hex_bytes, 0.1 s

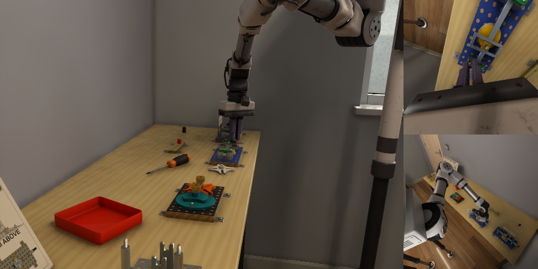R 121 294 1235, -1 100 -1, -90 -1 -43, 8. Base. Camera 350, 1 23 97, 100 -3 0

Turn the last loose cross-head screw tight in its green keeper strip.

8008008008047FE86AFFF800800800
